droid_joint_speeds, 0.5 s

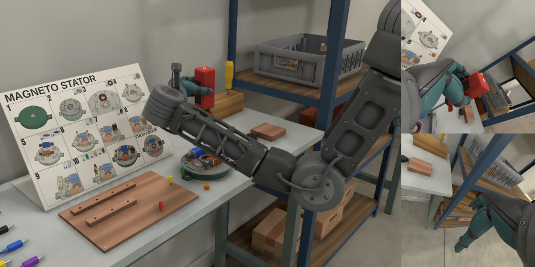R joints 77 31 -103 131 33 -91 103, 384 -29 109, 0 0 -100, 100 1 0, 96, tips 15 -12 123, 21 106 124, 4 106 125, -13 107 122. L joints 3 19 55 97 89 -87 25, 442 508 227, 38 -92 -11, -91 -39 10, 34, tips 2 -22 122, 25 -70 126, 5 -72 126, -13 -75 123. Torso joints 406. Base. Camera -503 779 529, 88 -25 -41, -27 -96 1

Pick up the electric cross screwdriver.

[0.00, 0.00, 0.00, 0.00, 0.00, 0.00, 0.00, 0.00, 0.000, 0.000, 0.000, 0.000, 0.000, 0.000, 0.000, 0.000, 0.000, 0.000, 0.000, 0.000, 0.00, 0.01, 0.00, 0.01, 0.00, 0.00, 0.02, 0.80, 0.000, 0.000, 0.000, 0.000, 0.000, 0.000, 0.000, 0.000, 0.000, 0.000, 0.000, 0.000, 0.000, 0.000, 0.000, 0.000]
